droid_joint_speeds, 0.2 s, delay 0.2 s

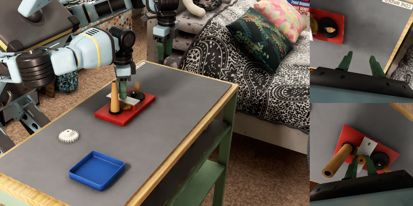R joints 138 7 -90 83 -78 93 -144, 519 24 884, 0 0 -100, -63 77 0, 25. L joints 149 41 -96 86 -73 101 -135, 566 248 959, -1 0 -100, 3 100 0, 51. Torso joints 265. Base. Camera 1229 -1043 1592, -41 76 -50, 87 49 2

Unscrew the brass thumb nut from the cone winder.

[0.00, 0.01, 0.00, 0.01, 0.00, 0.00, -0.03, 1.00, 0.00, 0.00, 0.00, 0.00, 0.00, 0.00, 0.00, 0.54, 0.000, 0.000, 0.000, 0.00]
